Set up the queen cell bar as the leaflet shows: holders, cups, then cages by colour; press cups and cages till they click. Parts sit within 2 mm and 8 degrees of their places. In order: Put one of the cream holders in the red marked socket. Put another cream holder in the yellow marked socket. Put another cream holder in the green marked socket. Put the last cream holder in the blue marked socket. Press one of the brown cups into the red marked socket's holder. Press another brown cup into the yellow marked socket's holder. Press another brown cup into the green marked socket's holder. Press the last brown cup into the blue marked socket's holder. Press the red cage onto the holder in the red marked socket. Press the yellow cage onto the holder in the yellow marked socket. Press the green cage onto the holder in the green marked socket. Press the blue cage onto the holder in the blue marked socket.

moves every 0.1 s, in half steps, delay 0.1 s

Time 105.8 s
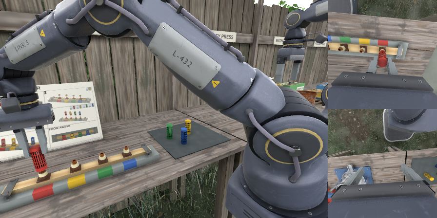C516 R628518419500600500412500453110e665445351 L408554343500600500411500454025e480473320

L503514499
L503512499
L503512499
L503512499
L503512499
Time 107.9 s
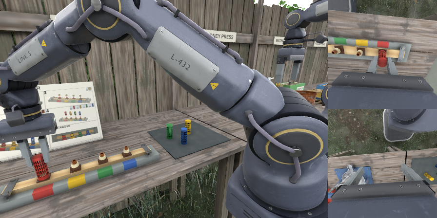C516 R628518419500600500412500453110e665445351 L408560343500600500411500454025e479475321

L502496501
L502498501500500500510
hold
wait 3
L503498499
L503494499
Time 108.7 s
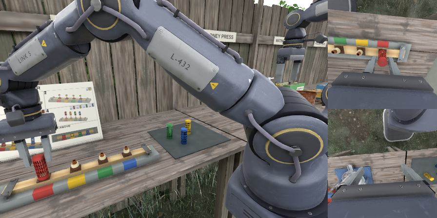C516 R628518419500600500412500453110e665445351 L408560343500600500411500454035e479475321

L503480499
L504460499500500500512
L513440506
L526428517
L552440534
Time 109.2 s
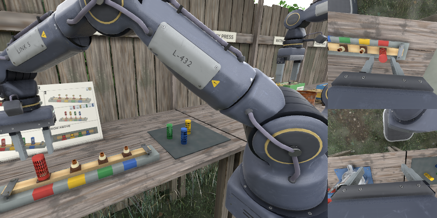C516 R628518419500600500412500453110e665445351 L409553343500600500411500454047e481472320

L574460550
L586480560
L589494563
L589500563
L588500560
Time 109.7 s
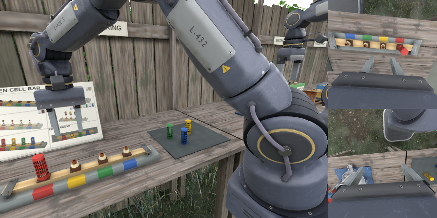C516 R628518419500600500412500453110e665445351 L428544357500600500411500454047e493460321

L589500563
L588500560
L588500560
L588500560
L587500562
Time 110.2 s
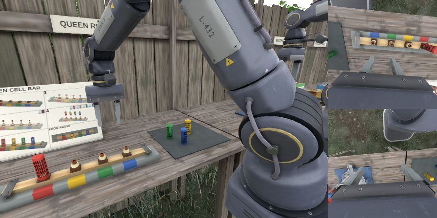C516 R628518419500600500412500453110e665445351 L451544374500600499411499454047e501453323

L587500562
L590502561
L586502560
L586500560
L587500562
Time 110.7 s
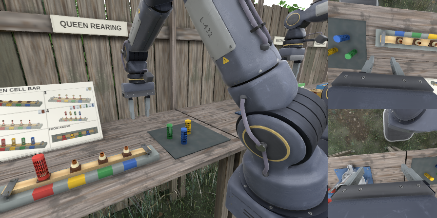C516 R629518419500600500412500453110e665445351 L475545391500600499411499454047e506452328

L588500560
L588500560
L588500560
L587502562
L585502561
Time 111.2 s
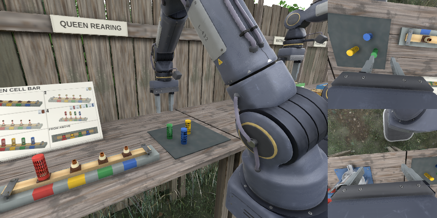C516 R629518419500600500412500453110e665445351 L499545408500600499411499454047e510452339

L590504561
L584516557
L574530551
L553544536e509526549
L529548520
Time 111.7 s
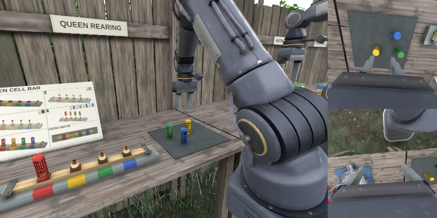C516 R629518419500600500412500453110e665445351 L521549424500600499411499454047e516456355

L511538506
L502524501
L499512497
L501506498
L501502498
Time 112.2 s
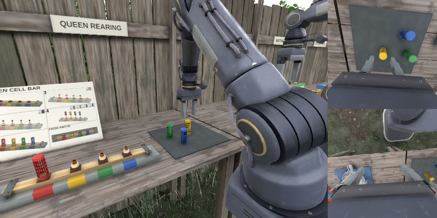C516 R629518419500600500412500453110e666445351 L525558427500600499411500454047e516460360

hold
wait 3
L499498497
L497498497
hold
L499500497
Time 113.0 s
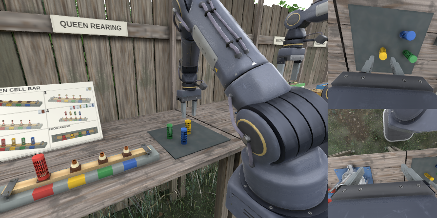C516 R629518419500600500412500453110e666445351 L525559427500600500411500454047e516460360

hold
hold
L499512497
L497528497
L497536497
L501536498
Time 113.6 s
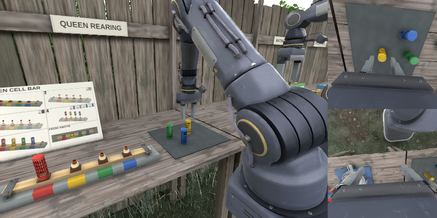C516 R629518419500600500412500453110e666445351 L524563427500600500411500454047e516461362

L501528498
L501516498
L501508498
L501504498
hold
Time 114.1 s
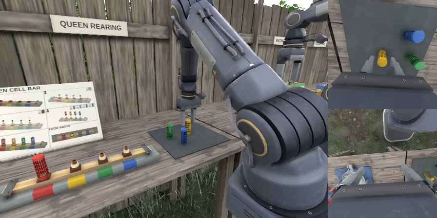C516 R629518419500600500412500453110e666445351 L525569427500600500411500454047e516464364

L499500497
L499498497500500500468
hold
hold
hold
hold
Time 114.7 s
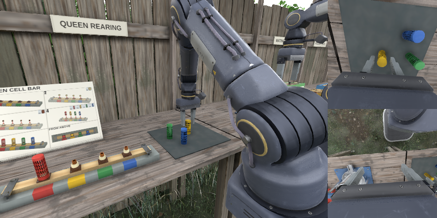C516 R629518419500600500412500453110e666445351 L524569427500600499411500454038e516464365

hold
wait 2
L501496498
L501480498
L499460497
L492434493
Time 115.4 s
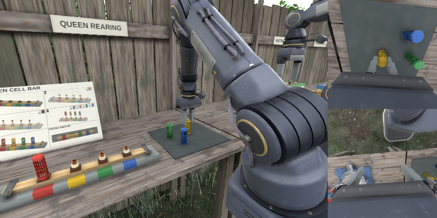C516 R629518419500600500412500453110e666445351 L524567427500600499411500454026e516463364

L482418484
L461424466
L438438450
L423462439
L416480435
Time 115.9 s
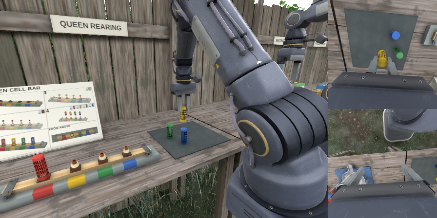C516 R629518419500600500412500453110e666445351 L516549421500600500411500454026e514455350

L416490435
L412490433500500500500
L413492432
L415492432
L415492432
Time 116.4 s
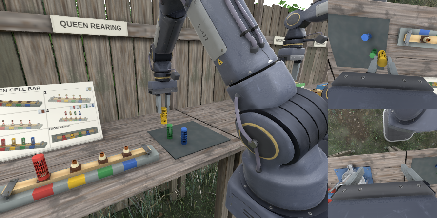C516 R629518419500600500412500453110e666445351 L493545403500600500411500454026e508452335

L414490434
L416490435
L417492433
L417490433
L415490432
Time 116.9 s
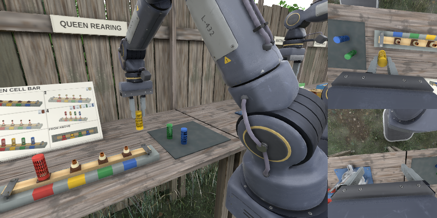C516 R629518419500600500412500453110e665445351 L469544385500600500411500454026e505451325

L414490434
L416492435
L415492432
L416492435
L418498435
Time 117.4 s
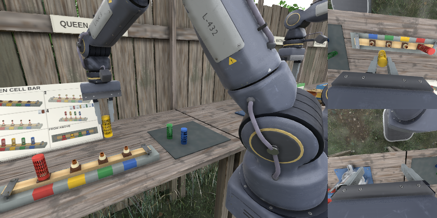C516 R628518419500600500412500453110e665445351 L445541367501600500411500454026e501454320

L421510438
L436526450
L457538465
L479536481
L494528492
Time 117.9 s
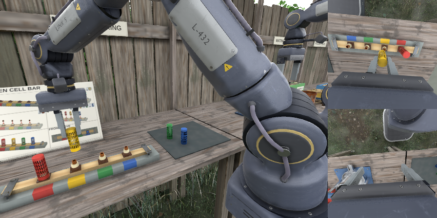C516 R628518419500600500412500453110e665445351 L427546353501600500411501454026e492460321

L501518498
L503510499
L503506499
hold
L503500499
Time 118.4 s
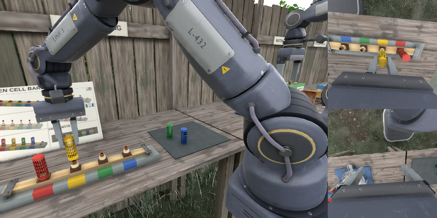C516 R628518419500600500412500453110e665445351 L426552352500600500411500454026e490462321

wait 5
L504498499
hold
hold
hold
L503504499
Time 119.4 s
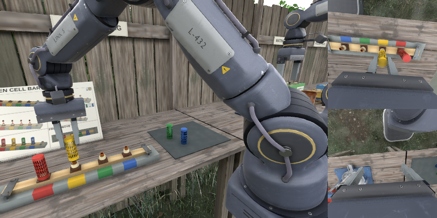C516 R628518419500600500412500453110e665445351 L426552352500600500411500454026e490462321

L503510497
L501514496
L501516496
L503516499
L503514499
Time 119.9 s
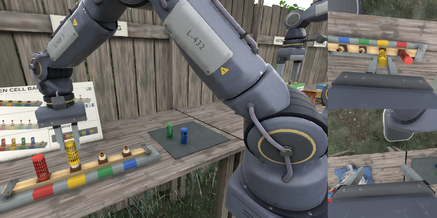C516 R628518419500600500412500453110e665445351 L426556352500600500411500454026e490463322

L501512498
L501514498
L503512499
L503512499
L503512499
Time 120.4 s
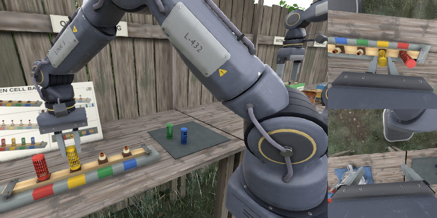C516 R628518419500600500412500453110e665445351 L426560352500600500411500454026e488464322

L503512499
L503520499
L503526499
L503530499
L501534498
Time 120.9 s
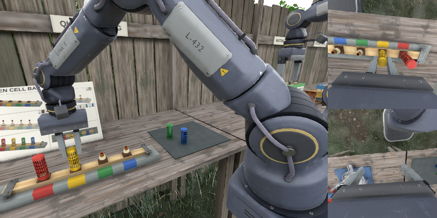C516 R629518419500600500412500453110e665445351 L426560352499600500411499454026e488464322

L501536498
hold
hold
hold
L503514499
L501500498
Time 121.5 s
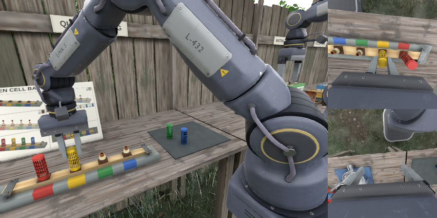C516 R629518419500600500412500453110e665445351 L426561352499600500411500454026e487465322

L501496498
L503494499
L501492498
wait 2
L501494498
L501496498500500500510
L501496498500500500509
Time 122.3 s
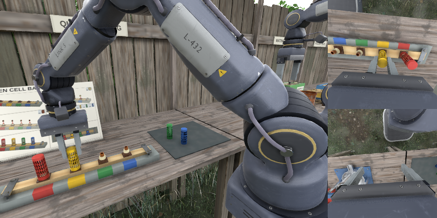C516 R628518419500600500412500453110e666445351 L426561352500600500411500454026e488464322

hold
hold
L504496499
L504480499
L504460501500500500512
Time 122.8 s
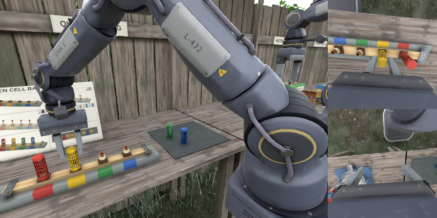C516 R628518419500600500412500453110e665445351 L426560352500600500411500454035e488464322

L512440508
L527432519
L550440540
L570462557
L580484564
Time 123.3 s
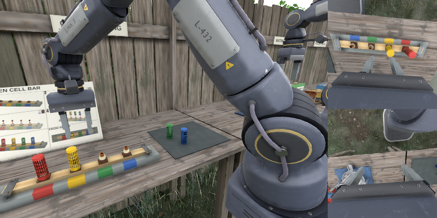C516 R628518419500600500412500453110e665445351 L434546358500600500411500454047e495458321

L585494568
L583500567
L581500567e514492509
L583500567
L586500570
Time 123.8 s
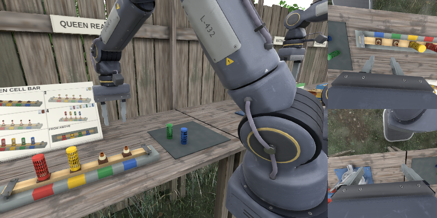C516 R628518419500600500412500453110e665445351 L456545377500600500411500454047e502453323

L585502568
L583502567
L583500567
L585500570
L583502567
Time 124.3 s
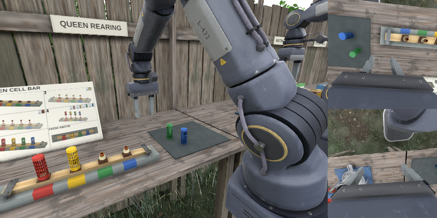C516 R629518419500600500412500453110e665445351 L479545396500600500411500454047e505452330

L581504567
L581516567
L574530558
L552544540
L530548523
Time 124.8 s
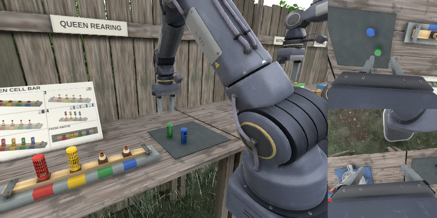C516 R629518419500600500412500453110e666445351 L500550414500600500411500454047e509455344

L512540508
L504524501
L501512498
L501504498
hold
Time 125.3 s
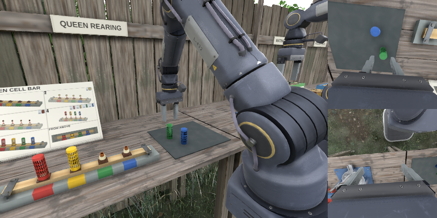C516 R629518419500600500412500453110e666445351 L502558416500600500411500454047e508458350

L499500497
hold
hold
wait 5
L499514497
L497528497
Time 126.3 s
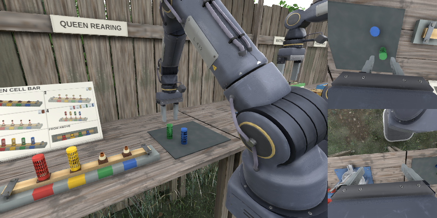C516 R629518419500600500412500453110e666445351 L502559416500600500411500454047e508458350

L497536497
L499536497
L501528498
L501518498
L501508498
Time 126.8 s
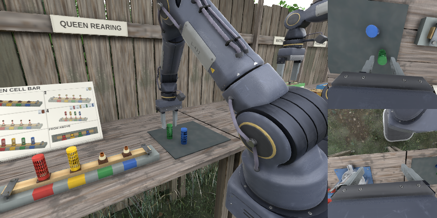C516 R629518419500600500412500453110e666445351 L501567415500600500411500454047e507461354

L501504498
hold
hold
L501498498500500500468
hold
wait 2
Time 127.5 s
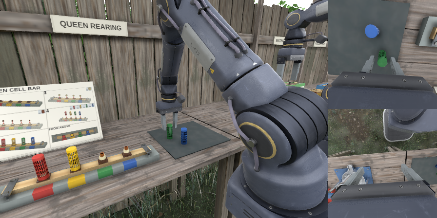C516 R629518419500600500412500453110e666445351 L501569415500600500411500454047e507462354

hold
hold
L501496498
L499482497
L496462494
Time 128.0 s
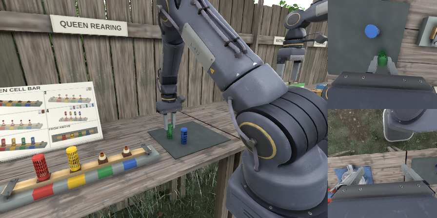C516 R629518419500600500412500453110e666445351 L501569415500600500411500454026e507461354

L482444479
L464434463
L446444447
L433456436
L428470430
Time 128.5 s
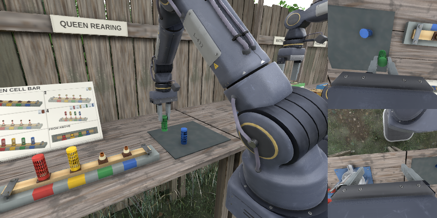C516 R629518419500600500412500453110e666445351 L494555408500600500411500454026e507455343

L425476427
L427478428
L426478430
L425476427
L426476430
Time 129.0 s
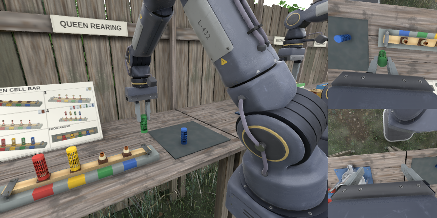C516 R629518419500600500412500453110e665445351 L473548389500600500411500454026e505452328

L425476427
L425478427
L425484427
L430496431
L445516444
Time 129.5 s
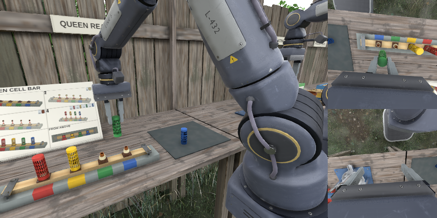C516 R629518419500600500412500453110e665445351 L453543370500600500411500454026e503452320

L465534465
L481534481
L494526492
L501516498
L501508498
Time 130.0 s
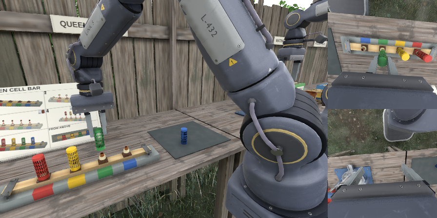C516 R628518419500600500412500453110e665445351 L443550362500600500411500454026e499455320

L501504498
L503504499
hold
hold
hold
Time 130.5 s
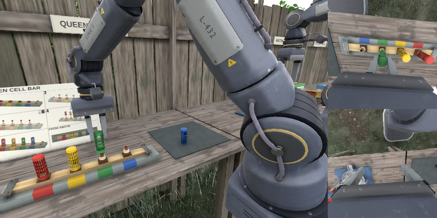C516 R628518419500600500412500453110e665445351 L443552362500600500411500454026e498455321

hold
hold
L503498499
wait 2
L505504497
L505512497
L503516497
L503516499
L503516499
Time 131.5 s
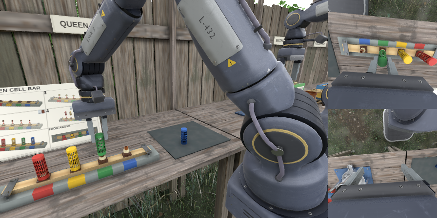C516 R628518419500600500412500453110e665445351 L444554361500600500411500454026e498456321

L503514499
L501512498
L503514499
L503514499
L503512499
